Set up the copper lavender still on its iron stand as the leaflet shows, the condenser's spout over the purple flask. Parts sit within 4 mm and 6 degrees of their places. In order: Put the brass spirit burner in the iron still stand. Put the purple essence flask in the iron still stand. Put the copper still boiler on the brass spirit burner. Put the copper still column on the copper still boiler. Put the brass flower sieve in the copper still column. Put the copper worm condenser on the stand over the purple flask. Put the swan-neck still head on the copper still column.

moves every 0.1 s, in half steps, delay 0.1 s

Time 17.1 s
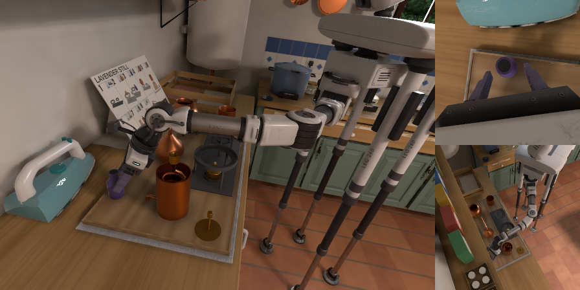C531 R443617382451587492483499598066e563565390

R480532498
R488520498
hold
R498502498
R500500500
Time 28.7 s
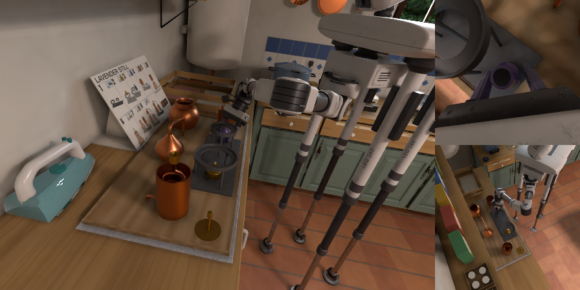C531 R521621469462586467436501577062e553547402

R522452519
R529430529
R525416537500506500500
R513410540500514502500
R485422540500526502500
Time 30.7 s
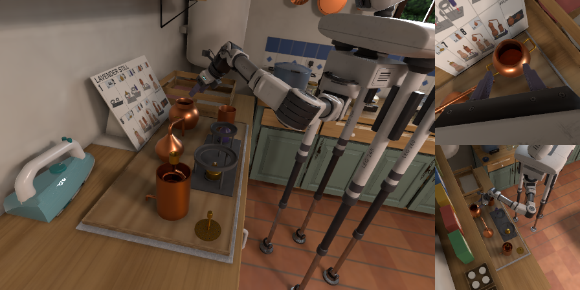C531 R488585494449580532553499585062e559553395

R492496506500518502500
hold
hold
hold
R496510504500500500540
R490520510500500500540
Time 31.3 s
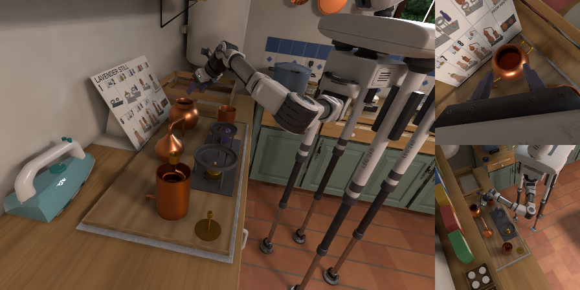C531 R486584495453579540565500576062e558556395

R484526514500500500540
R484528516500500500540
R484528516500500500531
R484528516
R482528516
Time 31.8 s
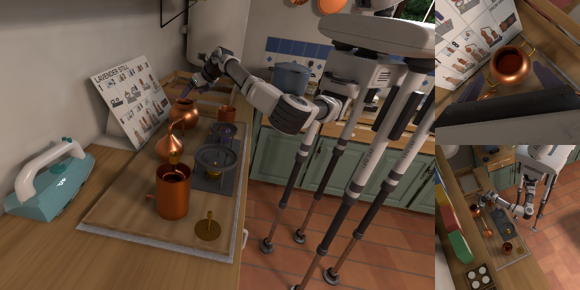C531 R483589498453579540565500576100e555559397

R482534518
R478540519
R475544521
R478536517
R484526514
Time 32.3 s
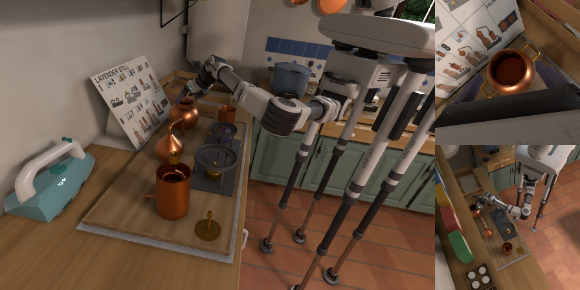C531 R478597502453579540565500576110e550563402

R492512506
R498506502
hold
hold
hold
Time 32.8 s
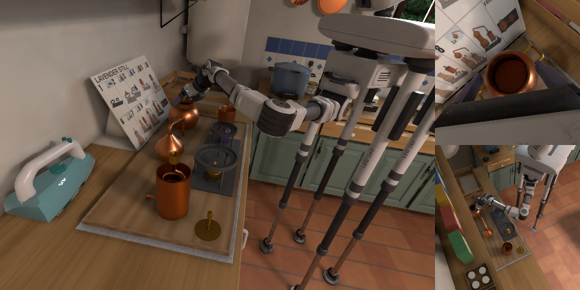C531 R476602505453579540565500576110e549564403

R500500500500500500460
R500500500500500500460
R500500500500500500460
hold
R500498500500500500460
R500498500500500500460
R500500500500500500490
R500500500500500500490
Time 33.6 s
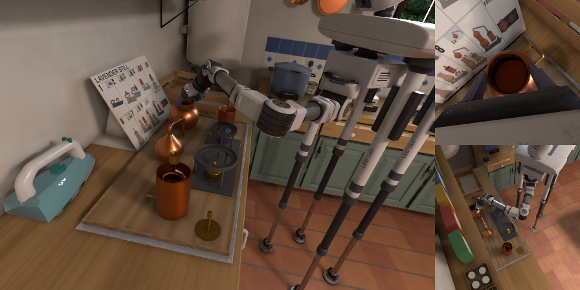C531 R476602504453579540565500576083e549564403

R500488500500500500490
R500468500
R500438498500498500500
R504410494502496502500
R508390482502490502500
R513384466502484502500
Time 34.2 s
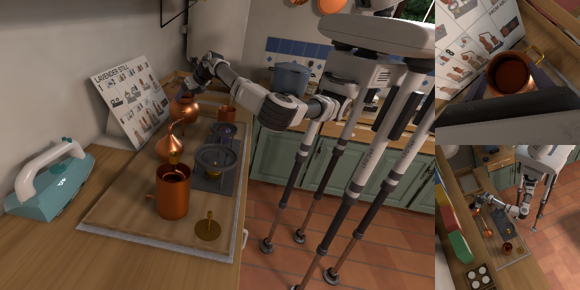C531 R476592504453579539564500577083e549559404

R517398446500476500500
R524420431500468500500
R526446419500462502500e549462465
R528468415500460502500
R530484415500460500500
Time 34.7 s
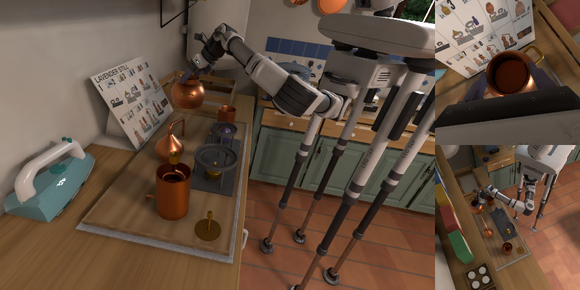C531 R480571492447579529548500588083e558545399

R530492415500458500500
R530496415500458500500
R530496413500460500500
R532494413500460500500
R532494415500460502500
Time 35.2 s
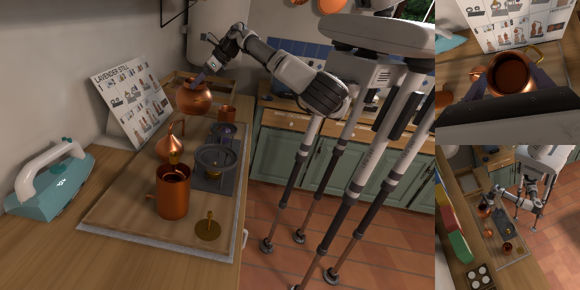C531 R488568469439579506511500599083e571540390

R532494417500460502500
R532496415500460500500
R534494415500460500500
R534494415500460500500
R534494415500460500500e544494485
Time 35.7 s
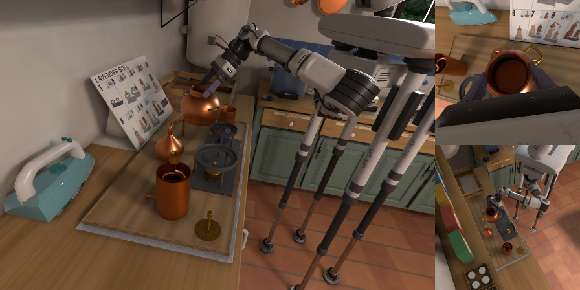C531 R495568447440579485476500597083e584536385

R534494415500460500500
R536494417500460500500
R536494417500460500500
R536494419500460500500
R534496421500462500500
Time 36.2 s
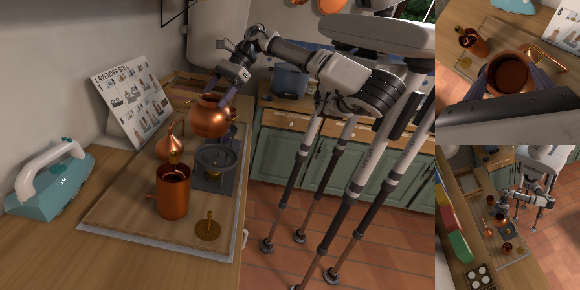C531 R503567428448579467447500585083e596534382

R530506431500466502500
R525522445498472500500
R517536464498482500500
R508538482500492500500
R504530494
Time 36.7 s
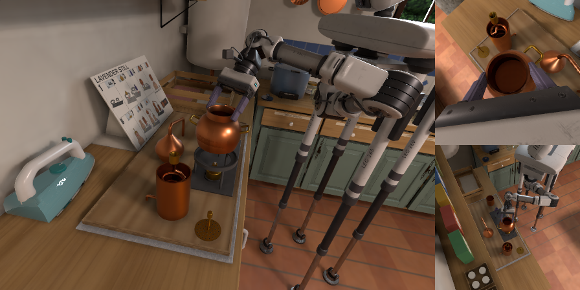C531 R511571410460579453424500565083e603533380

hold
R502502502
hold
hold
R498506498498500500500
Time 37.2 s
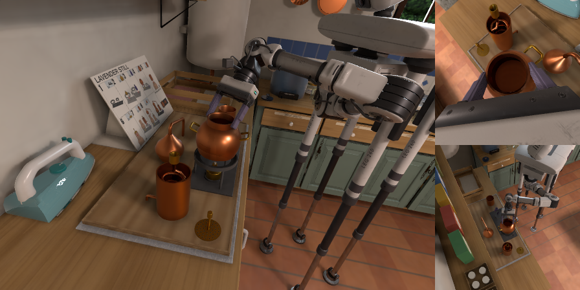C531 R511575409461579453423500564083e604535379

R498516496496502500500
R498522498
R500520498
R500516500
R500512500
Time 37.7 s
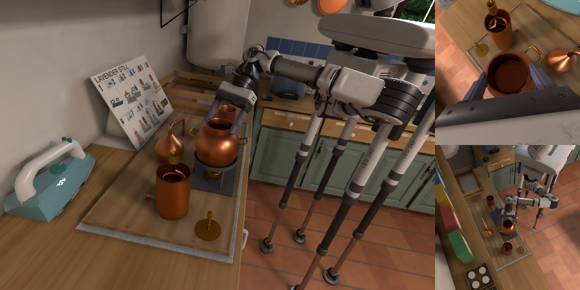C531 R510580409460578452424501565083e603537379

R502508502
hold
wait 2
R500502500500500498527
hold
hold
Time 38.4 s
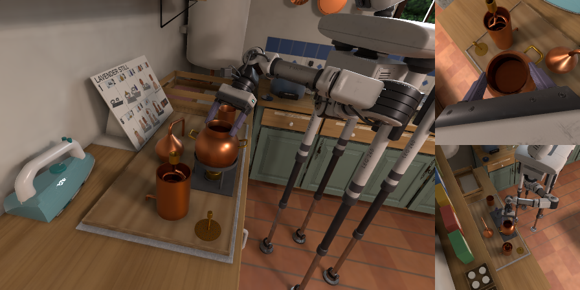C531 R511581409460578452424501565083e603537378

hold
hold
hold
R502498502
R508486510
R515472522500502500500
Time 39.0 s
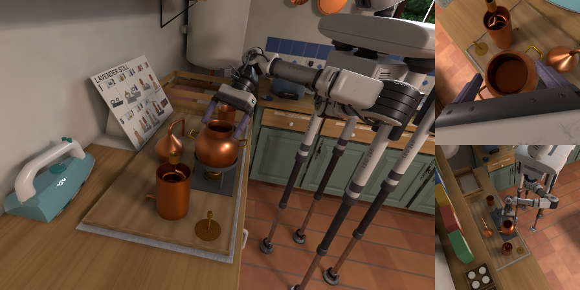C531 R511581409461579452424501565110e603537378

R525460547500506500500
R532458573500512500500
R532472595500520500500
R530492607500526498500
R525508615502530498500
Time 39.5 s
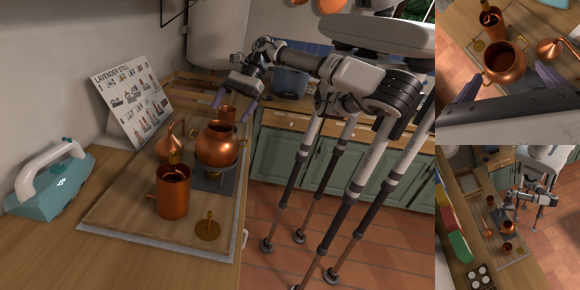C531 R516574420458579455428501569110e602532381

R523512615502532498500
R523514615502532498500e442494521
R525516615502532496500e431498524
R525518617502530496500e407518528
R525520615502530496500e405518536
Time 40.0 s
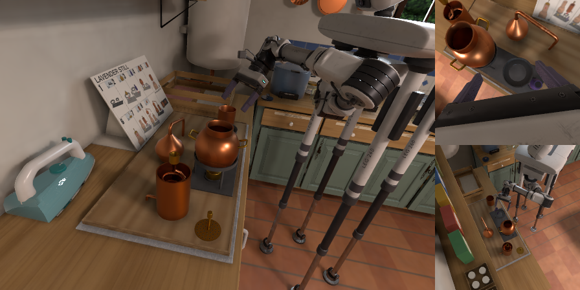C531 R523576451448579469451502587110e589530386

R523524615502532498500e413506544
R523526613502532498500
R525530613502530498500e411504562
R525532611502530498500e402522568
R525536611502530498500e408520574
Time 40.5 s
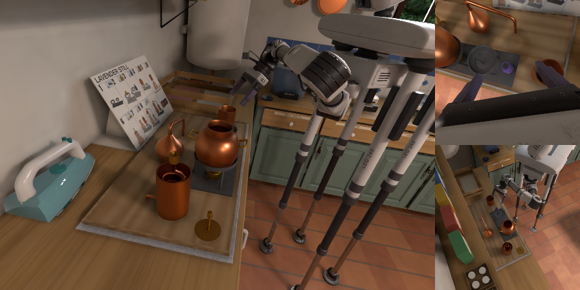C531 R529581476444581483473502596110e567531398

R524538607502530498500
R518544590502526498500
R508550568502518498500
R497548538502510498500
R494540516
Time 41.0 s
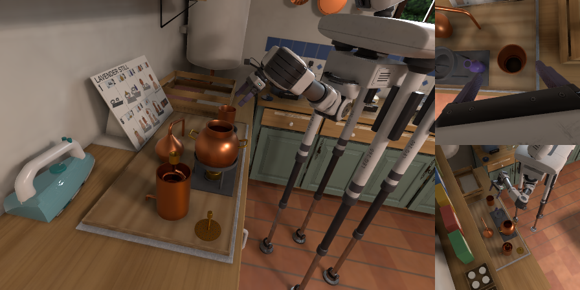C531 R535592503442582498498501600110e549533416

R494522502502502500500
hold
hold
R500500500
hold
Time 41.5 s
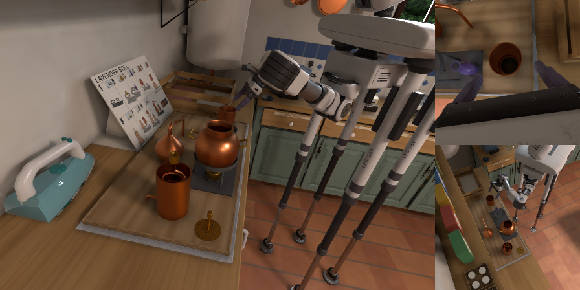C531 R534597505443582500500500600110e547535418

R496508500
R486520498
R474536495
R464548495
R462554497
R466550499
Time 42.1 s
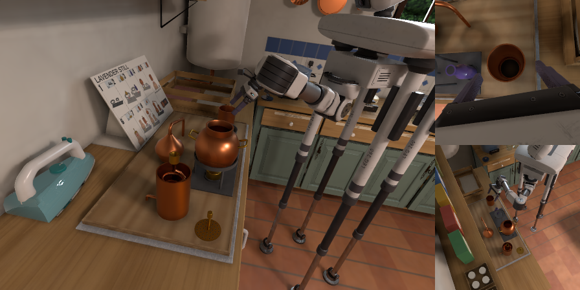C531 R529604504443582500500500600110e546539417

R472542499
R478530499
R486520500
hold
hold
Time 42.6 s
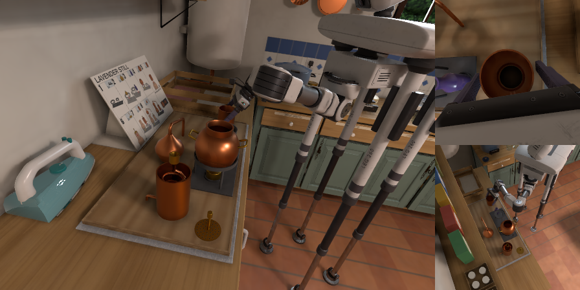C531 R523613504443582500500500600110e543544417

hold
R500500500500500500460
R500500500500500500460
R500500500498500500460
hold
R500500500500500500460
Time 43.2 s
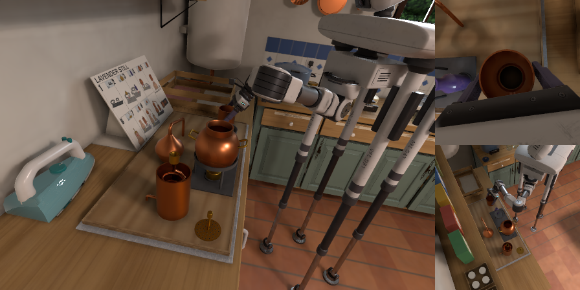C531 R522614504443582500500500600090e543544417

R500500500500500500460
R500500500500500500490
R500500500500500500490
R500488500500500500490
R500468498
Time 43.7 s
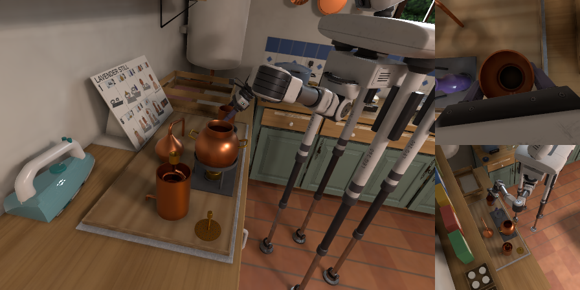C531 R522614504443582500500500600081e543544417

R498440492
R498412484502498500500e527484469
R497398466502496500500e531504455
R493398448500494500500e541500443
R490406430500492502500
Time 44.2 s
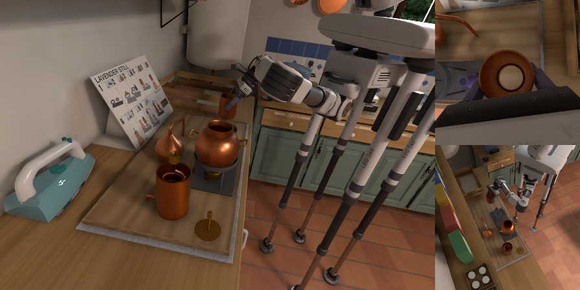C531 R522598501443582500499500600081e548541411

R488410420500492502500
R488416414500490500500
R486418412498490500500
R486418412498490500500e571488450
R486418412500490500500e573488454
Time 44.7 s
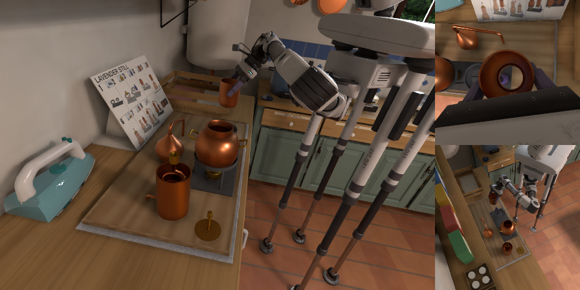C531 R519573479443582495491500600081e565539395

R486424408500490500500
R486432404500490500500
R484442396500488500500
R485452390500488502500
R485466386498488502500
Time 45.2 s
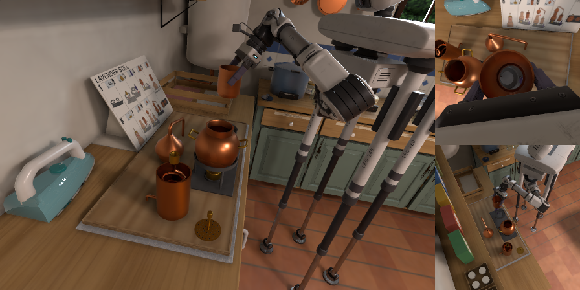C531 R516558457444582491483500599081e582539384

R485482382498488500500e569518470
R483496382500486500500
R483510382500486500500
R485522388500488500500
R486532394498488500500
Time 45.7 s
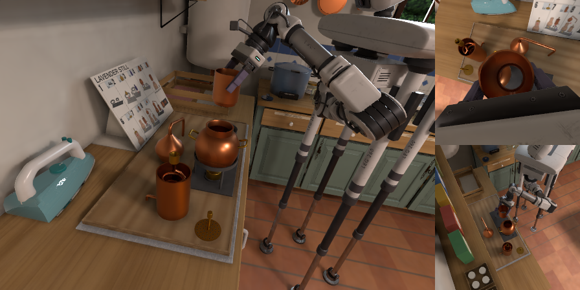C531 R511555425445582484471500596081e598545377

R488532412498490502500
R491526438
R495516466500496500500
hold
R500500498
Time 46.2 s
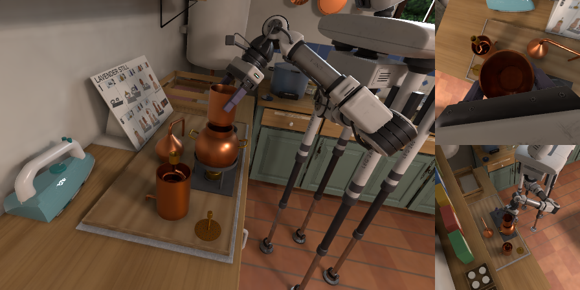C531 R508561409446582480466500594081e606553373

hold
hold
R502510500
R502520500498500500500
R502526500
R500522500
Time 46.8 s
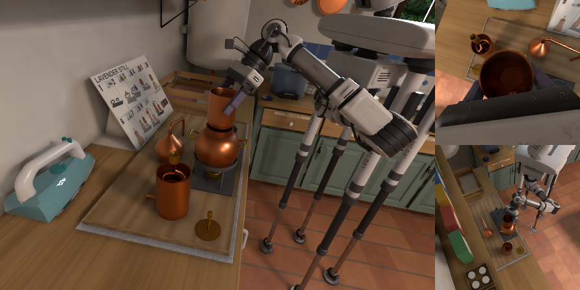C531 R509563408446582480465501594081e606554373

R500520500
R500516500
hold
R502502502
hold
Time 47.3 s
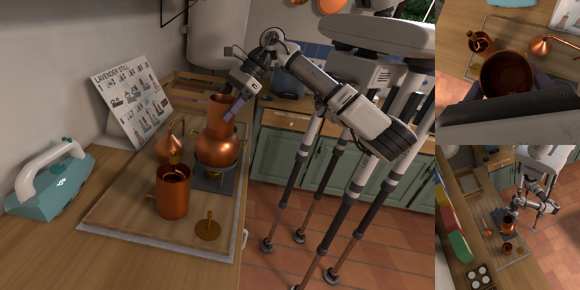C531 R509568408446582479465501594081e607557373

hold
R500500500
R500500500500500500523
hold
hold
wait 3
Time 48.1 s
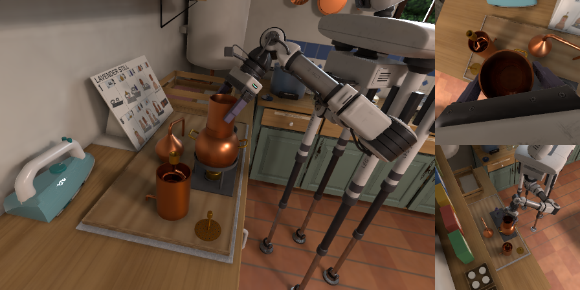C531 R509568409446582480465501594104e607557373

R506492502
R516478506
R530454511
R544432515
R548424505502498498500e534440511
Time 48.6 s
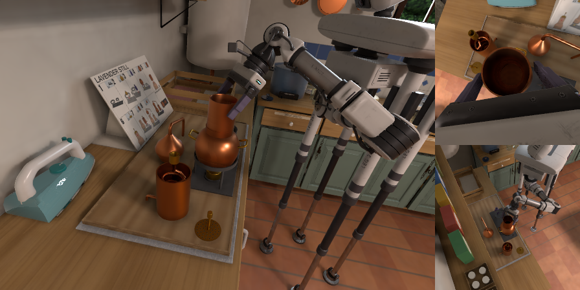C531 R512563410446582479465501594104e609554373

R542430485504494494500e540438513
R527446455506490490500
R510470424508486486500
R494492402510482482500e512472508
R487508390510478480500e510466510
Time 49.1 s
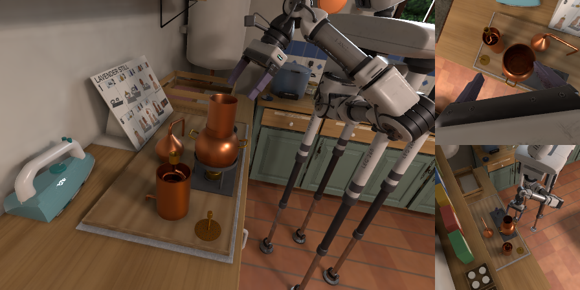C531 R520548403452586480460500592104e615543375

R485516390510478482500e498476508
R485526390510480482500
R482538394510480482500
R482548398510482482500
R484564410508484486500
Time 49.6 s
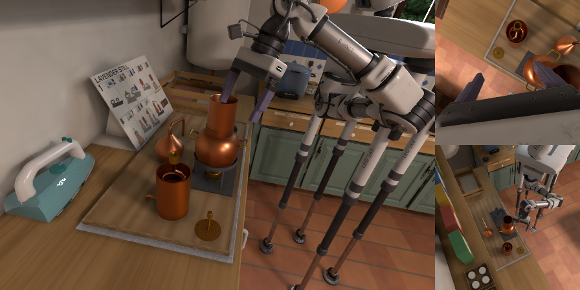C531 R516553376471594482444499583104e613539376

R484582426504486488500
R485598448502490492500
R485608470
R488614484
R488616490
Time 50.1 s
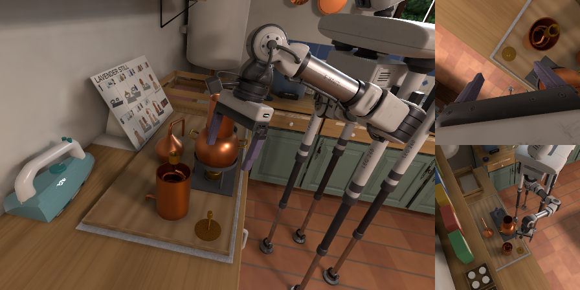C531 R512574359481597485436500577104e608547374

R490612490500500500500
R490604492
R492586494
R494562496e500538496
R496536498
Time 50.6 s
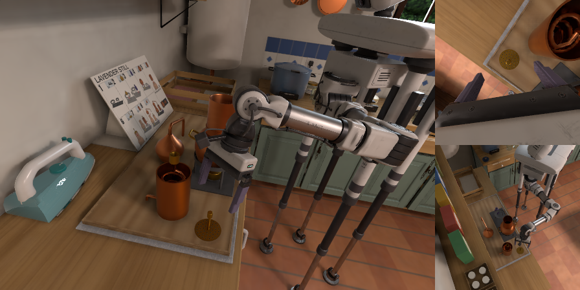C531 R510600357482597485436500577104e610561372

hold
hold
hold
hold
R498514498500500500460
R496530498500500500460
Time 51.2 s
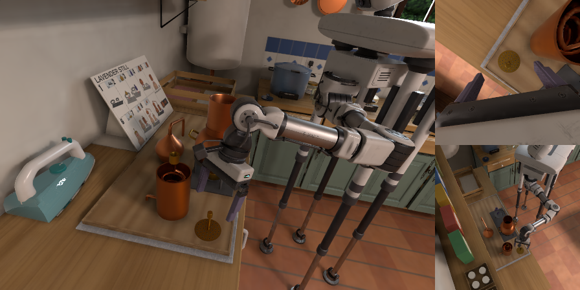C531 R509605357481597485436500577104e609564371

R492544496500500500460
R490544494
R492538494500500500460
R496528496500500500466
R498514498
